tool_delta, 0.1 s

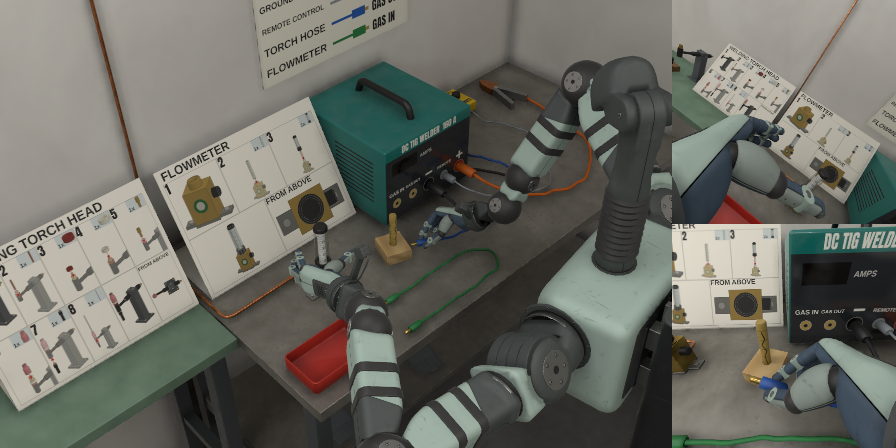R 124 1250 1413, -69 67 -28, -31 8 95, 4, tips 12 26 105, 14 48 106, 5 37 53, -8 35 47. L -77 1026 1129, 15 23 96, 98 -13 -12, 81, tips 13 10 103, 18 -89 104, 3 -89 105, -11 -90 102. Base. Camera 1322, -4 65 76, 100 6 0

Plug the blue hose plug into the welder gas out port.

R502505502490503514496t502511497i501490497m500500500r500500500 L500500499500500500500 B500500500
